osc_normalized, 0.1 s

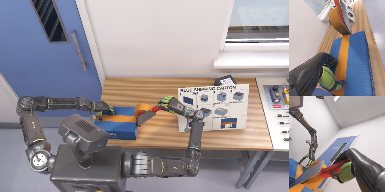R 471 -291 1075, 36 84 -40, 2 42 91, 21, tips 15 23 125, 21 58 124, 4 60 124, -13 60 121, -28 59 109. L 486 54 939, 1 0 -100, -55 84 -1, 60, tips 16 -10 124, 21 -85 125, 4 -84 125, -12 -85 122, -27 -87 109. Base. Camera -432 -346 2331, 61 9 -79, 6 -100 -7

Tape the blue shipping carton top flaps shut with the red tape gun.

[0.002, -0.028, 0.039, -0.093, 0.008, 0.002, 0.90, 0.002, -0.007, 0.000, 0.000, 0.000, 0.000, 0.000, 0.000, 0.000, 0.000, 0.000, 0.000, 0.000, 0.000, 0.000, 0.001, 0.002, 0.000, 0.000, 0.000, 0.000, 0.07, 0.000, 0.000, 0.000, 0.000, 0.000, 0.000, 0.000, 0.000, 0.000, 0.000, 0.000, 0.000, 0.000, 0.000, 0.000, 0.000, 0.000, 0.000]
